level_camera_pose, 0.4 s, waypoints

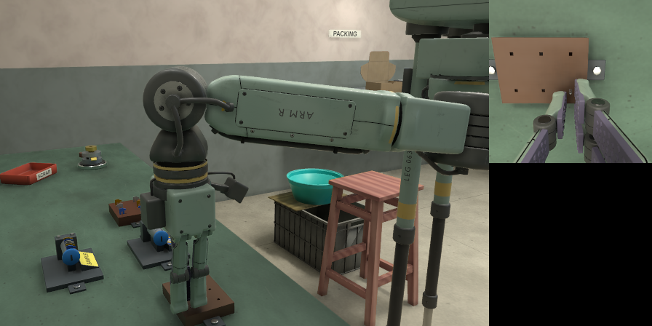R -76 299 493, 0 100 0, 47 0 -88, 8. Camera 1158, 0 25 97, 100 0 0
R481575373500600500547500412008

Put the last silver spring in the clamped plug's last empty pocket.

R481576373500600500547500412009
